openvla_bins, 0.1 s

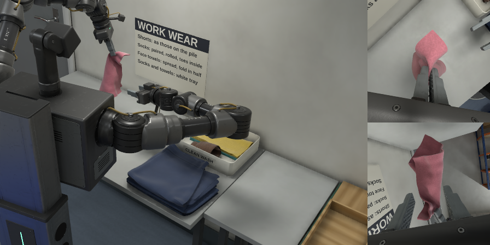R -201 -136 1792, -69 -23 69, -72 34 -61, 51. L -304 -300 1833, 24 78 57, 0 59 -81, 4. Base. Camera 1847, 5 -84 -54

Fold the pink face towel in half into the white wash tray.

128 128 128 128 128 128 118 129 129 128 132 146 138 0 128 128 128
